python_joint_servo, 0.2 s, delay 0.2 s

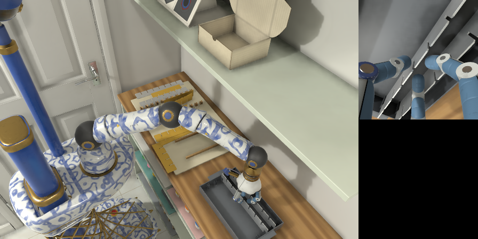R joints 33 66 -44 52 38 74 -62, 442 -488 53, -5 -2 -100, 100 -9 -4, 22, tips 0 -19 146, 17 10 146, -16 9 146. Torso joints 540. Base. Camera -113 -831 1126, 41 56 -72, 80 -60 -1
arm.servo_j([0.583, 1.148, -0.766, 0.911, 0.664, 1.300, -1.086])
arm.gripper.move(0.022)
arm.move_thumb(0.000, -0.019, 0.146)
arm.move_index(0.017, 0.010, 0.146)
arm.move_middle(-0.016, 0.009, 0.146)
torso.move(0.540)
base.move(0.000, 0.000, 0.000)

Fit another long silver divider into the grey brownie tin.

arm.servo_j([0.566, 1.100, -0.772, 0.941, 0.652, 1.307, -1.088])
arm.gripper.move(0.027)
arm.move_thumb(0.000, -0.022, 0.146)
arm.move_index(0.018, 0.010, 0.147)
arm.move_middle(-0.019, 0.011, 0.147)
